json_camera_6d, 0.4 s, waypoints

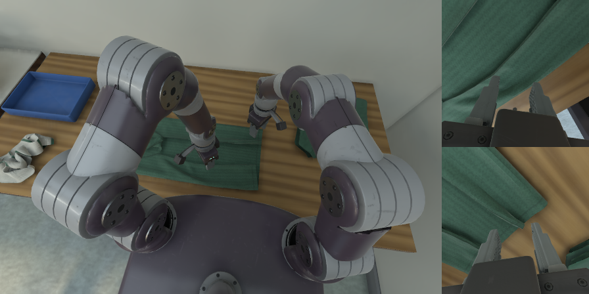R 142 -67 825, 0 47 88, 71 -62 33, 45. L -51 45 750, 0 46 89, 50 77 -40, 45. Base. Head 8 62. Camera 794, 0 -47 -88
{"right": {"position": [0.142, -0.067, 0.825], "rotation": [-0.706, -0.623, 0.337, 0.708, -0.624, 0.331], "gripper": 0.045}, "left": {"position": [-0.051, 0.045, 0.750], "rotation": [0.866, -0.443, 0.230, 0.499, 0.769, -0.400], "gripper": 0.045}, "base": [0.000, 0.000, 0.000], "head": [0.141, 1.082]}

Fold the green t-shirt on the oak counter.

{"right": {"position": [0.143, -0.086, 0.856], "rotation": [-0.318, -0.834, 0.451, 0.948, -0.281, 0.149], "gripper": 0.045}, "left": {"position": [0.047, 0.082, 0.753], "rotation": [0.548, -0.743, 0.383, 0.836, 0.482, -0.262], "gripper": 0.045}, "base": [0.000, 0.000, 0.000], "head": [0.141, 1.082]}
